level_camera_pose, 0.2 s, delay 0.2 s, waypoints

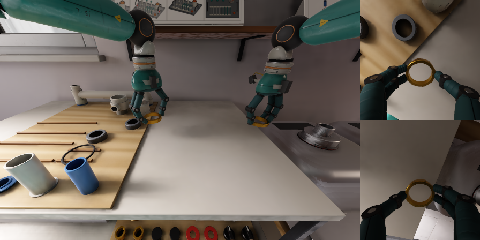R 270 200 356, 1 100 0, 94 -1 34, 51, tips 0 -35 145, 12 33 146, -12 34 146. L -95 190 362, 1 100 1, 77 -1 64, 52, tips 0 37 145, 12 -32 146, -12 -32 146. Base. Head 0 30. Camera 268, 0 50 87, 100 0 0
R567550339501600500594499534051t500500500i500500500m500500500 L476547340501600501577499564052t500500500i500500500m500500500 B500500500 E500500

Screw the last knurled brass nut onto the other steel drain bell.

R567550339501600499594499534037t500517496i500486497m500486497 L476547341500600500577500564037t500484497i500513497m500514497 B499440500 E499499
